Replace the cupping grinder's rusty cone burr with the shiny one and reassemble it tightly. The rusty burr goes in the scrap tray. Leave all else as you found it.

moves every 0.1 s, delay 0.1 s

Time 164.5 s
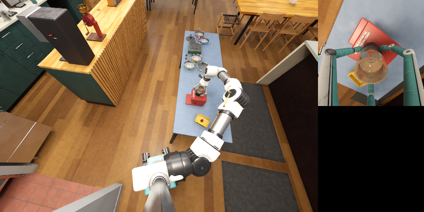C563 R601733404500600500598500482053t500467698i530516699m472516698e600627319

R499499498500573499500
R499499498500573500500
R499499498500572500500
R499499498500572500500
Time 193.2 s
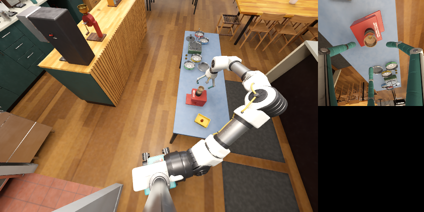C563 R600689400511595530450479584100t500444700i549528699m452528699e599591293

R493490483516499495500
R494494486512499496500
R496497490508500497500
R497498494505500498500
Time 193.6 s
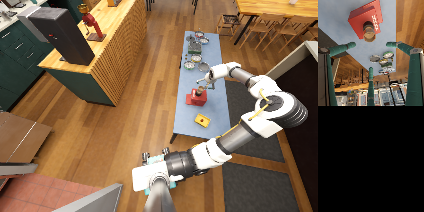C563 R598685397517586548448466579100t500444700i549528699m452528699e597583281

hold
hold
hold
hold
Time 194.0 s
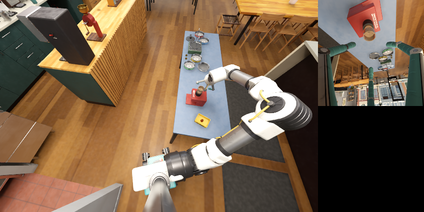C563 R598684396518584552447464577100t500444700i549528699m452528699e595580279

hold
hold
hold
hold
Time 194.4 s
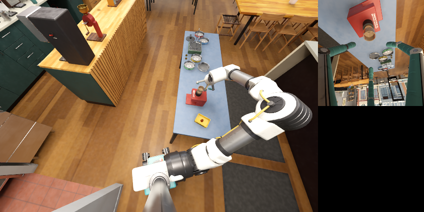C563 R598684396518584552447464577100t500444700i549528699m452528699e595581279

hold
hold
hold
hold
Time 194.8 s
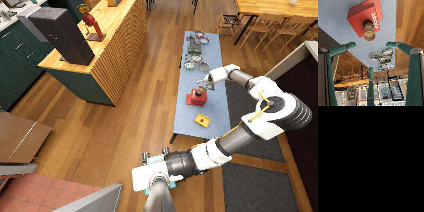C563 R598684396518584552447464577100t500444700i549528699m452528699e595581279

done
